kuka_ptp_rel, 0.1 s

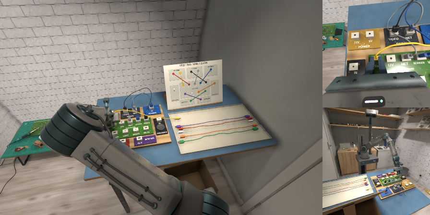R joints -55 54 -40 97 50 12 -6, 669 235 876, 57 -5 -82, -8 -100 1, 11. Torso joints 532. Base. Head -16 43. Camera 4 127 1549, 70 -20 -68, -28 -96 0

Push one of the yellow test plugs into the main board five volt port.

PTP_REL {A1 0.27, A2 0.15, A3 0.38, A4 -0.04, A5 0.07, A6 -0.30, A7 -0.12}
GRIP(0.0)
